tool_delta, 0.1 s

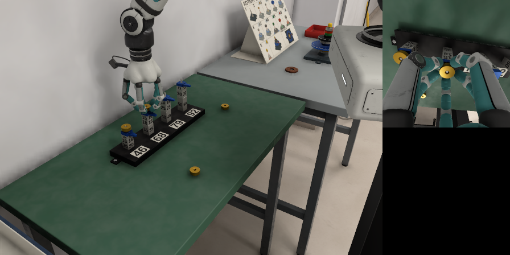R -144 483 904, 0 100 0, 98 0 19, 28, tips 0 -22 146, 23 -7 146, 14 19 147, -13 17 146, -20 -6 146. Base. Camera 599, -1 53 85, 100 2 0

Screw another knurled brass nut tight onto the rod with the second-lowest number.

R500500500500500449505t500497500i502498500m502502500r499502500l497499500 B500500500
